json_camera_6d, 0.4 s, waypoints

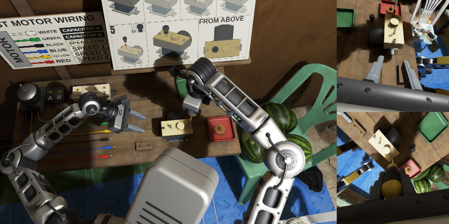R 81 -16 932, -1 41 91, 40 -83 38, 29. L -98 44 1047, 73 33 60, -8 91 -41, 40. Base. Camera 1860, 0 -41 -91
{"right": {"position": [0.081, -0.016, 0.932], "rotation": [-0.916, -0.372, 0.152, 0.401, -0.833, 0.380], "gripper": 0.029}, "left": {"position": [-0.098, 0.044, 1.047], "rotation": [0.678, -0.254, -0.689, -0.076, 0.909, -0.410], "gripper": 0.040}, "base": [0.000, 0.000, 0.000]}

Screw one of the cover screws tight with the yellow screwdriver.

{"right": {"position": [0.081, -0.017, 0.933], "rotation": [-0.849, 0.474, -0.232, -0.528, -0.773, 0.352], "gripper": 0.019}, "left": {"position": [-0.098, 0.044, 1.048], "rotation": [0.678, -0.254, -0.690, -0.076, 0.909, -0.410], "gripper": 0.040}, "base": [0.000, 0.000, 0.000]}
